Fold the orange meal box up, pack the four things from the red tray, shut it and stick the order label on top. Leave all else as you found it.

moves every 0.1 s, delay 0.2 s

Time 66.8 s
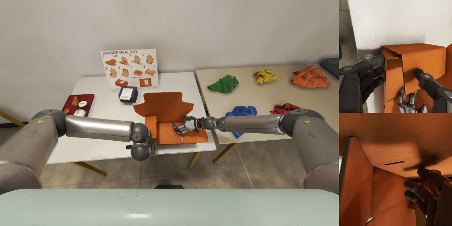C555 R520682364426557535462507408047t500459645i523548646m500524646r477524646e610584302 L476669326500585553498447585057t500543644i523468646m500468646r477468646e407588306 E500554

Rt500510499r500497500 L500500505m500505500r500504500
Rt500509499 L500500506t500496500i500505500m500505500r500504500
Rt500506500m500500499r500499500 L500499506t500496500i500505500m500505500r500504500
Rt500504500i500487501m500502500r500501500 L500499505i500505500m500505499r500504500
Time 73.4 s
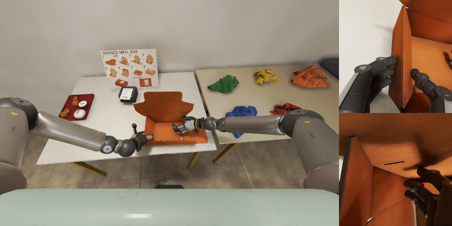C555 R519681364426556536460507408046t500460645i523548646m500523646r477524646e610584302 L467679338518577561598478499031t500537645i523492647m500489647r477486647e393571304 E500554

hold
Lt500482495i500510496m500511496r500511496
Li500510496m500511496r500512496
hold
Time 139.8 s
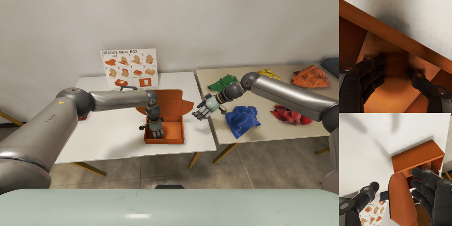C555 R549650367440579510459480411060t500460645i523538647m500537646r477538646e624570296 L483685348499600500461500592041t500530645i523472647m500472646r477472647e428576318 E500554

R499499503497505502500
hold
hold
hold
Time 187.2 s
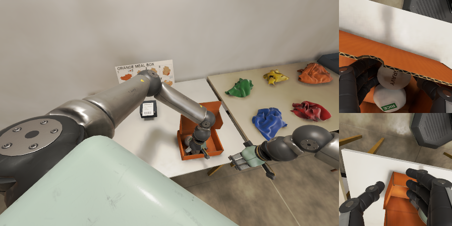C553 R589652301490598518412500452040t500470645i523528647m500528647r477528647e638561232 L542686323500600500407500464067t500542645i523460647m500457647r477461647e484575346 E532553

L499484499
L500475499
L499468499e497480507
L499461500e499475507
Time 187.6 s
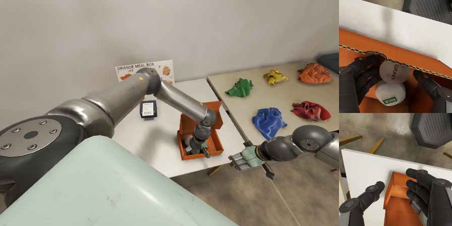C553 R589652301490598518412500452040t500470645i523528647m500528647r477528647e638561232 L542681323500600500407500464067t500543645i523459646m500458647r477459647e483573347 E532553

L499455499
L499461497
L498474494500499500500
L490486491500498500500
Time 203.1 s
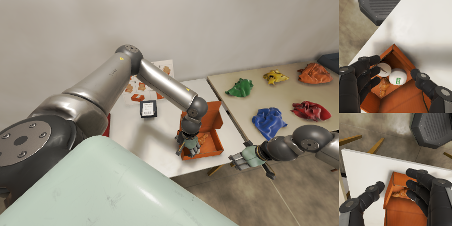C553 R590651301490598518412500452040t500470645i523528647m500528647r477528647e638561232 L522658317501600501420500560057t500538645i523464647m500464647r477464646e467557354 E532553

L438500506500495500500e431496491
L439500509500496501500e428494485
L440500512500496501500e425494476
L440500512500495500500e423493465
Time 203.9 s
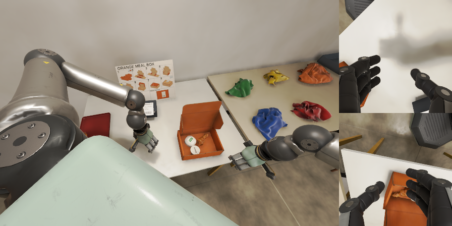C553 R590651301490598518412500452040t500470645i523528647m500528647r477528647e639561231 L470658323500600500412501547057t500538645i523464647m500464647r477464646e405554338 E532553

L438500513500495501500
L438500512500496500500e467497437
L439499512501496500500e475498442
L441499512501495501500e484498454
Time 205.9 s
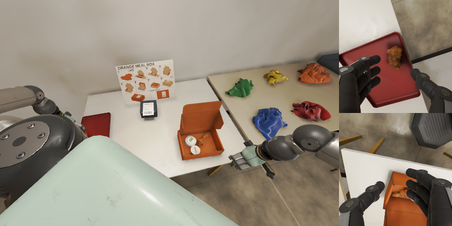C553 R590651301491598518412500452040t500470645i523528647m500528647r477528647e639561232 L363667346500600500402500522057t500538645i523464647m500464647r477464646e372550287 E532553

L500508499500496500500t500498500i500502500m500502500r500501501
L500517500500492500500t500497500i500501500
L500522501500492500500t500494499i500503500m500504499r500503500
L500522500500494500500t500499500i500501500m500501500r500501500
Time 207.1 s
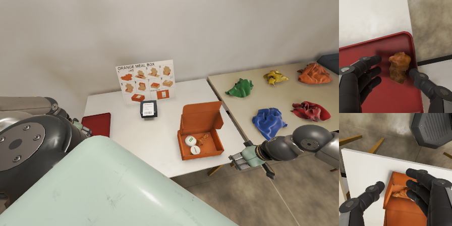C553 R590651301491598518412500452040t500470645i523528647m500528647r477528647e639561232 L366684347500600500401500510052t500536645i523466647m500465647r477466647e376554299 E532553

L501505500e504499509
hold
hold
L500499498
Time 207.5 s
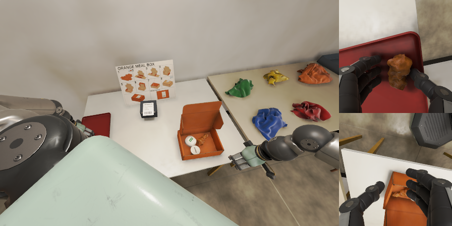C553 R590651301491598518412500452040t500470645i523528647m500528647r477528647e639561232 L367687346500600500401500510053t500536645i523466647m500466647r477466647e377554302 E532553

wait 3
L500501499
L500502499m500501499e503499507
L500499499
hold
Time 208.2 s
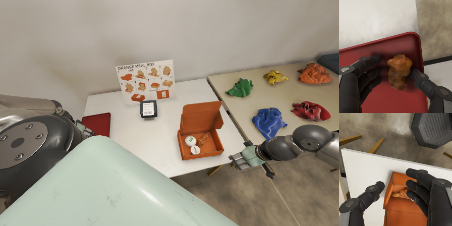C553 R590651301491598518412500452040t500470645i523528647m500528647r477528647e639561232 L367687347500600500401500510052t500536645i523466647m500466647r477466647e377554303 E532553

L500499499
hold
Lm500499501
hold
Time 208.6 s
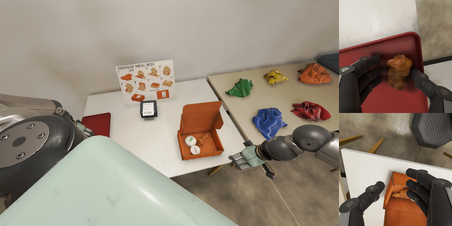C553 R590651301491598518412500452040t500470645i523528647m500528647r477528647e639561232 L367687346500600500401500510051t500536645i523466647m500467646r477466647e377553303 E532553

Lt500498500i500502500m500502501r500502500
Lt500494500i500506500m500506500r500506500
L501498499t500491500i500509500m500509500r500509500
Lt500488500i500511500m500511500r500511500
Lt500487500i500512500m500512500r500512500
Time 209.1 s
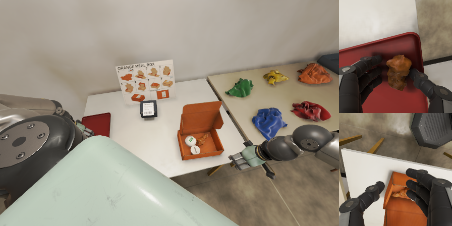C553 R590651301491598518412500452040t500470645i523528647m500528647r477528647e639561232 L367687346500600500401500510047t500533645i523469647m500469647r477469647e377553303 E532553

Lt500496500i500501500m500505500r500504500
L500499499t500496498i500501499m500501499r500499499
Lt500493497i500502498m500502498r500500499
Lt500491496i500504498m500504498r500502498
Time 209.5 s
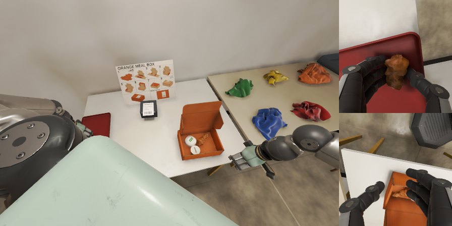C553 R590651301491598518412500452040t500470645i523528647m500528647r477528647e639561232 L367687346500600500401500510036t500528646i523475647m500475648r477477647e377553302 E532553

Lt500492497r500503499
Lt500491498i500506499m500507499r500505499
L501493498r500504499
L501484498e496492491
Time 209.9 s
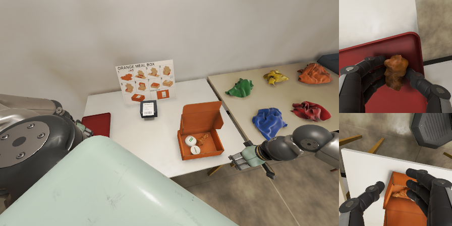C553 R590651301491598518412500452040t500470645i523528647m500528647r477528647e639561232 L367687346500600500401500510035t500527645i523474646m500474647r477476646e377553302 E532553

L500475498m500505499e494489486
L500468499
L503462498
L507455497
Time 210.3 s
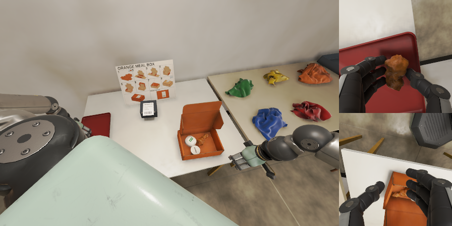C553 R590651301491598518412500452040t500470645i523528647m500528647r477528647e639561232 L367680346500600500401500510034t500527645i523475646m500475647r477477646e376551298 E532553

L519460495500499500500
L536475491500498500500
L550488488e498499490
L558494487500498500500e499504495
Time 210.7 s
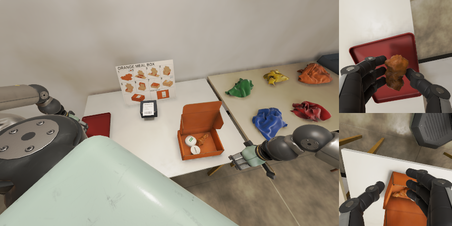C553 R590651301491598518412500452040t500470645i523528647m500528647r477528647e639561232 L375663345500600500400500509034t500527645i523475646m500475647r477477646e372544286 E532553

L559497487e500503502
L561498486500498499500e502504510
L559498486500498499500e503506516
L559498486500498500500e505507523
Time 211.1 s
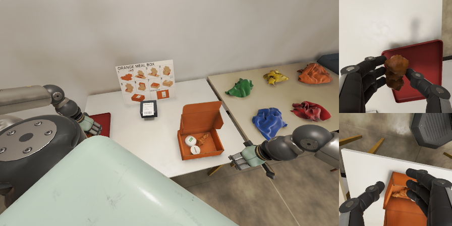C553 R590651301491598518412500452040t500470645i523528647m500528647r477528647e639561232 L397661340499600501400499507034t500527645i523475646m500475647r477477646e372545285 E532553

L560498486500498500500e508507530
L560498486499498499500e511507537
L560497486499498499500e515508543
L560497486500498500500
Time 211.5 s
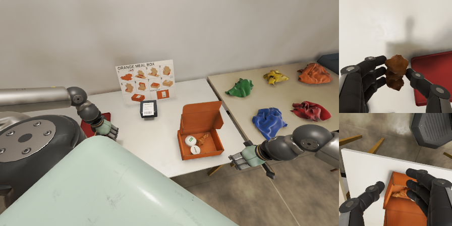C553 R590651301491598518412500452040t500470645i523528647m500528647r477528647e639561232 L423661334499600501400499504034t500527645i523475646m500475647r477477646e374547294 E532553

L560498485500498500500
L558498485499498499500
L560498485499498499500
L560497486500498499500
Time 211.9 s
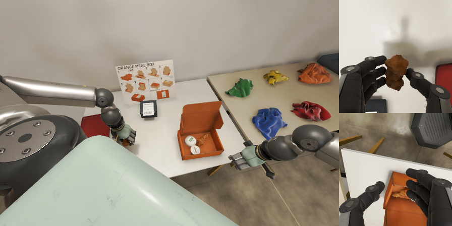C553 R590651301491598518412500452040t500470645i523528647m500528647r477528647e639561232 L451660327500600500400500501034t500527645i523475646m500475647r477477646e387552321 E532553

L559497486500498499500e565509554
Re500500500 L559497485500497500500e574505551
L558496487e576504541
L561497485499498499500e579505530
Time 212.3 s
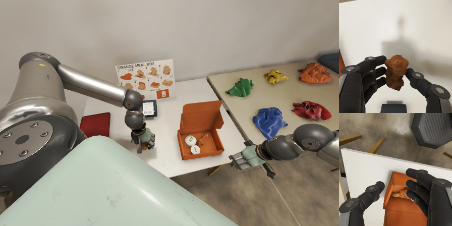C553 R590650301490598518412500452040t500470645i523528647m500528647r477528647e639560232 L474658322500600500400500499034t500527645i523475646m500475647r477477646e407554339 E532553

L559499486499498500500
L559498488500498500500
L561498493500498499500e571499506
L560499498500497499500e563496501
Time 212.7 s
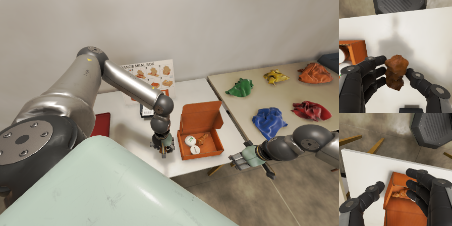C553 R590651301491598518412500452040t500470645i523528647m500528647r477528647e639561232 L499658317499600500400499495034t500527645i523475646m500475647r477477646e439558353 E532553

L559500504500497499500e557493497
L559501508500497499500m500506498r500502500e556490493
L558501512500498500500e549493491
L558502513500498499500e545500488
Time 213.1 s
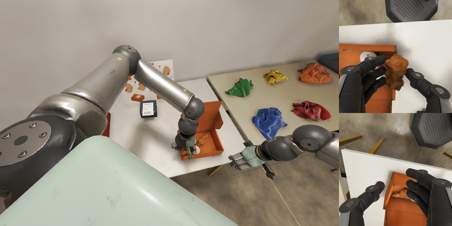C553 R590651301490598518412500452040t500470645i523528647m500528647r477528647e638561232 L525659317500600500400500491034t500527645i523475646m500475647r477477646e468557354 E532553

L556504514500498499500
L554506515
L544513513500499499500
L529523510
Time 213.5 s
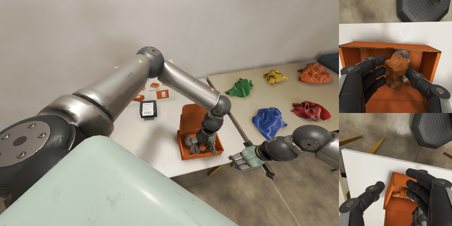C553 R589651300490598518412500452040t500470645i523528647m500528647r477528647e638561232 L553661324499600500401499488034t500527645i523475646m500475647r477476647e492557347 E532553

L513532505
L503535502
L498531501
L498523500
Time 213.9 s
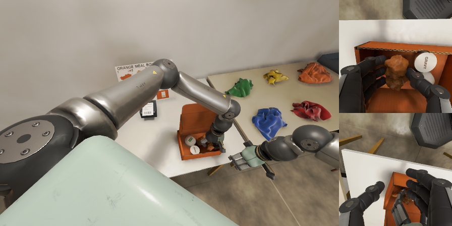C553 R589651301490598518412500452040t500470645i523528647m500528647r477528647e638561232 L562672326500600499401499487034t500527645i523475646m500475647r477476647e499563342 E532553

L498517499
L499515499
L499515500
L499513500501499500500
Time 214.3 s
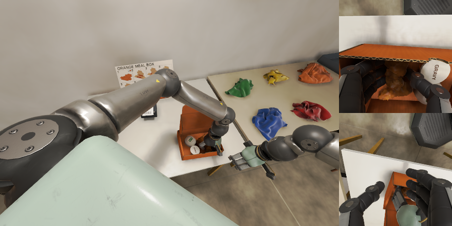C553 R589651301490598518412500452040t500470645i523528647m500528647r477528647e638561232 L562683327500600500401500487034t500527645i523475646m500475647r477476647e501571339 E532553

L498509500
hold
hold
hold
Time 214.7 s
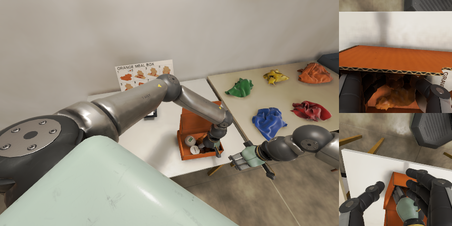C553 R589651301490598518412500452040t500470645i523528647m500528647r477528647e638561232 L562687327500600500401500487034t500527645i523475646m500475647r477476647e501574338 E532553

L499499499
hold
L498500500
L497500500
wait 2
Lm500505499
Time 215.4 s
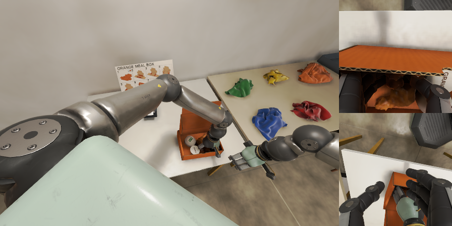C553 R589651301490598518412500452040t500470645i523528647m500528647r477528647e638561232 L562687327500600501401500487034t500527645i523475646m500475647r477476647e501574338 E532553

Lt500496499i500502500m500503500r500501500
Lt500501500i500499500m500500501r500499500
Lm500499500
Lt500501500r500499500
Lt500501500i500499500m500499499r500499500
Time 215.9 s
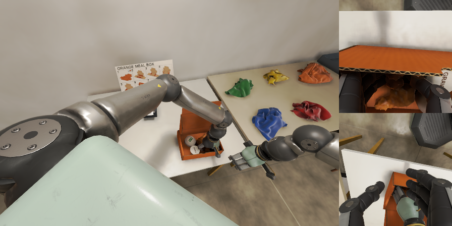C553 R589651301490598518412500452040t500470645i523528647m500528647r477528647e638561232 L561687327500600500401500487036t500528645i523474647m500474647r477476647e501574338 E532553

Lt500501500i500498500m500499500r500498500
Lt500505500i500494500m500495500r500494500
Lt500507500m500494500r500493500
Lt500505500i500496500m500495500
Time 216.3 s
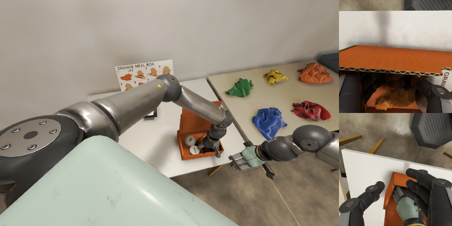C553 R589651301490598518412500452040t500470645i523528647m500528647r477528647e638561232 L561687327500600500401500487039t500529645i523473647m500473647r477475647e501574338 E532553

Lm500498500
Lt500501500
hold
hold
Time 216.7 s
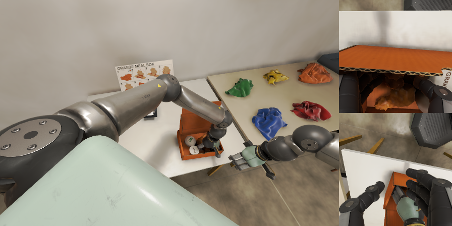C553 R589651301490598518412500452040t500470645i523528647m500528647r477528647e638561232 L561687327500600500401500487049t500534645i523468647m500468647r477468647e501574338 E532553

L499489499t500502500i500498500m500498500r500498500
L499478499t500505500i500495500m500495500r500495500
L499469500t500509500i500491500m500491500r500491500
L498463500500501500500t500511500i500489500m500489500r500489500
L494456499501503500500t500512500i500488500m500488500r500488500e493472511
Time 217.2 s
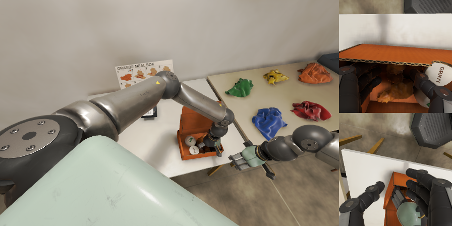C553 R589651301490598518412500452040t500470645i523528647m500528647r477528647e638561232 L561680327500600501401500487056t500538645i523464647m500464647r477464647e500570340 E532553

L486454497502507500500t500513500i500488500m500488500r500488500e488468513
L469463494505516498500t500513500i500488500m500488500r500488500
L453477492507525497500t500512500i500489500m500489500r500489500
L443484491509530497500
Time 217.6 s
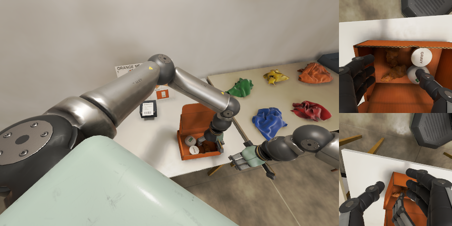C553 R589651300490598518412500452040t500470645i523528647m500528647r477528647e638561232 L557663326501600503400501495080t500549645i523451647m500451647r477451647e496560345 E532553

L439487490510532497500
L439488489510533497500e454485513
L439488490510533497500e448487510
L444490497509530497500e437493507
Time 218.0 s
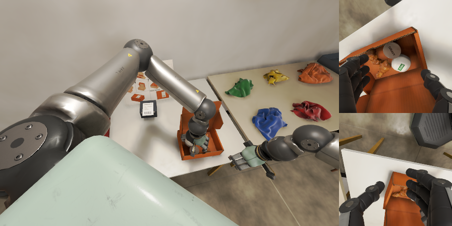C553 R590651300490598518412500452040t500470645i523528647m500528647r477528647e638561232 L530656322512598516411504546098t500558645i523443647m500443647r477443647e473550354 E532553

L447492503508528497500e421498502
L457496515507523496500e409502490
L469499529505517495500
L475502538504514495500
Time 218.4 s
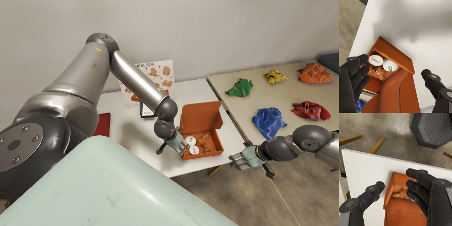C553 R590651301490598518412500452040t500470645i523528647m500528647r477528647e638561232 L511653323524595519435501576099t500559645i523442647m500443647r477443647e450548355 E532553

L480504546503513495500e425511465
L483506554502512494500e444508467
L487509558502511494500
L492511559502511494500
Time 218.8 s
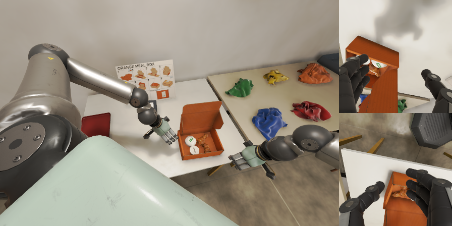C553 R590651301491598518412500452040t500470645i523528647m500528647r477528647e639561232 L502654341535592518451501587099t500559645i523442647m500443647r477443647e414551344 E532553

L503515549502511496500
L515518539502511499500
L526521528501510501500
L533522520501509502500e547509525
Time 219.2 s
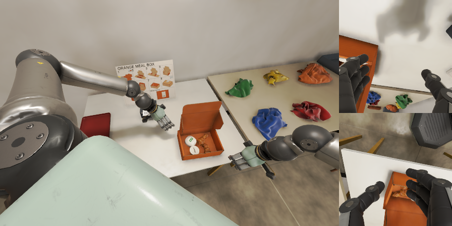C553 R590651301491598518412500452040t500470645i523528647m500528647r477528647e639561232 L501660364544589513466503594099t500559645i523442647m500443647r477443647e406553339 E532553

L536523515501509502500e550508523
L535522513501508502500
L530519510501507502500
L524514508501506502500
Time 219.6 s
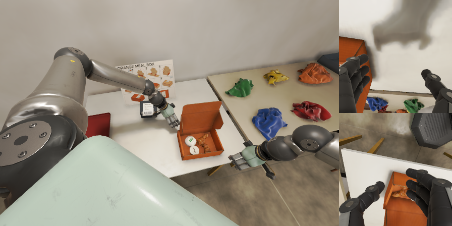C553 R590651300490598518412500452040t500470645i523528647m500528647r477528647e639561231 L516671374543590507481501598099t500559645i523442647m500443647r477443647e429557350 E532553

L512507504
L503502500
hold
hold
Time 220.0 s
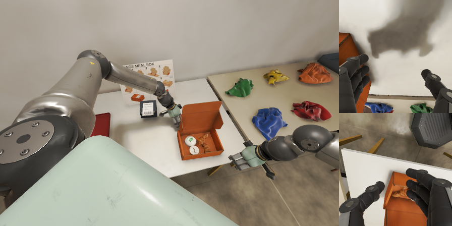C553 R589651300490598518412500452040t500470645i523528647m500528647r477528647e638561231 L523676376541591505487500599099t500559645i523442647m500443647r477443647e438560352 E532553

R492495503501496499500t500499500i500501500m500501500r500501500 L504503497
R483490509503492497500t500496500i500504500m500505500r500505500 L509507493
R471483516505486495500t500492500i500508500m500508500r500508500 L512509491
R463478520506482494500t500490500i500510500m500511500r500511500 L511510491
